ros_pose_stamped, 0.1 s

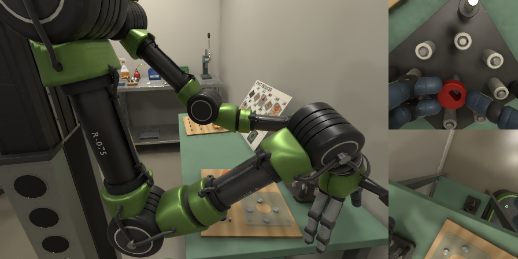R 515 -282 171, 17 -2 -98, -91 -38 -15, 126, tips 0 -75 146, 12 74 147, -12 74 147. L 677 -12 42, -1 0 -100, 74 67 0, 22, tips 0 20 129, 12 -19 130, -12 -19 130. Base. Camera 191 -540 515, 13 90 -41, 99 -16 -3
right_pose: {position: {x: 0.5145, y: -0.2816, z: 0.1711}, orientation: {x: -0.826, y: 0.557, z: -0.078, w: 0.038}}
right_gripper: {position: 0.1261}
right_thumb: {thumb_x: 0.0000, thumb_y: -0.0749, thumb_z: 0.1456}
right_index: {index_x: 0.0115, index_y: 0.0737, index_z: 0.1467}
right_middle: {middle_x: -0.0115, middle_y: 0.0737, middle_z: 0.1467}
left_pose: {position: {x: 0.6772, y: -0.0116, z: 0.0423}, orientation: {x: -0.406, y: -0.914, z: 0.000, w: 0.003}}
left_gripper: {position: 0.0219}
left_thumb: {thumb_x: 0.0000, thumb_y: 0.0202, thumb_z: 0.1288}
left_index: {index_x: 0.0115, index_y: -0.0191, index_z: 0.1304}
left_middle: {middle_x: -0.0115, middle_y: -0.0186, middle_z: 0.1298}
base: {forward: 0.0000, left: 0.0000, turn_left: 0.000}

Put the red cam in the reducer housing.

right_pose: {position: {x: 0.5145, y: -0.2817, z: 0.1711}, orientation: {x: -0.826, y: 0.557, z: -0.079, w: 0.037}}
right_thumb: {thumb_x: 0.0000, thumb_y: -0.0748, thumb_z: 0.1456}
right_index: {index_x: 0.0115, index_y: 0.0736, index_z: 0.1468}
right_middle: {middle_x: -0.0115, middle_y: 0.0736, middle_z: 0.1468}
left_pose: {position: {x: 0.6776, y: -0.0116, z: 0.0413}, orientation: {x: -0.406, y: -0.914, z: 0.000, w: 0.003}}
left_gripper: {position: 0.0072}
left_thumb: {thumb_x: 0.0000, thumb_y: 0.0177, thumb_z: 0.1279}
left_index: {index_x: 0.0115, index_y: -0.0162, index_z: 0.1293}
left_middle: {middle_x: -0.0115, middle_y: -0.0173, middle_z: 0.1298}
base: {forward: 0.0000, left: -0.0002, turn_left: 0.000}
